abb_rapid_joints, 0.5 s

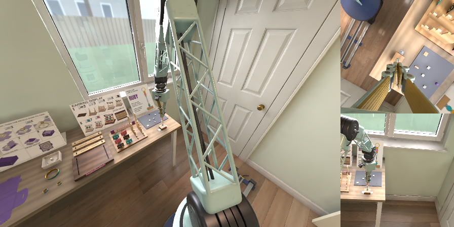R joints 23 38 105 0 37 -137, 726 -290 166, 0 0 -100, 91 42 0, 2. Torso joints 146. Base. Camera 48 156 790, 62 -50 -60, -62 -78 0
MoveAbsJ [22.6,38.4,105.1,-0.2,36.6,-137.2], vmax, fine, tool0;
g_MoveTo 1.7;
Set_torso [146.3];
Set_base [0.0,0.0,0.0];

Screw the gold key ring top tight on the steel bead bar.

MoveAbsJ [22.5,38.4,104.9,-0.5,37.0,-89.7], vmax, fine, tool0;
g_MoveTo 0.0;
Set_base [0.0,0.1,0.0];
